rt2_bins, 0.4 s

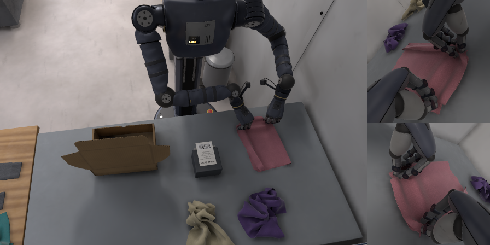R 376 212 19, 0 0 -100, 80 60 0, 0, tips 15 39 125, 22 53 126, 4 55 126, -13 47 122, -28 49 109. L 366 339 20, 0 1 -100, -87 49 0, 0, tips 18 -42 125, 23 -49 124, 9 -52 128, -13 -47 122, -28 -49 109. Base. Camera 987 -211 1196, -49 9 -87, 14 99 3

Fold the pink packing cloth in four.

0 136 112 158 128 118 125 255 128 128 128 128 128 128 128 128 128 128 128 128 128 128 128 137 113 157 128 128 126 254 128 128 128 128 128 128 128 128 128 128 128 128 128 128 128 128 128 128
